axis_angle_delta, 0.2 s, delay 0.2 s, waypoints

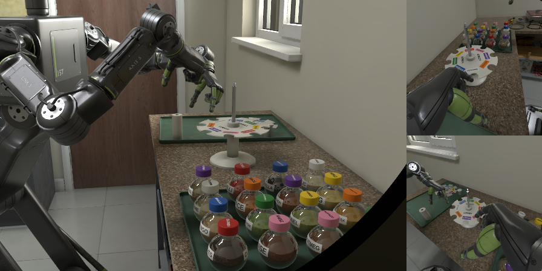R 470 -63 296, -32 47 -82, 83 56 0, 59, tips 15 -4 125, 15 97 125, 6 44 74, -10 40 66, -21 39 59. L 459 263 151, -28 -41 -87, -82 58 0, 59, tips 15 4 124, 15 -98 126, 6 -43 74, -10 -40 66, -21 -40 60. Base. Camera 737 -1177 489, -18 94 -29, 98 19 0

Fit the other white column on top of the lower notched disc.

right position: 0.0 0.0 0.0; gripper: 5.9; thumb: 0.0 0.0 0.0; index: 0.0 0.0 0.0; middle: 0.0 0.0 0.0; ring: 0.0 0.0 0.0; little: 0.1 0.0 -0.1
left position: -6.9 4.2 -0.8; rotation: 0.02 0.02 -1.00 16.3; gripper: 5.9; thumb: 0.0 0.0 0.0; middle: 0.0 0.0 -0.1; ring: 0.0 0.0 -0.1; little: -0.1 0.0 -0.1
base: 0.0 0.1 0.0
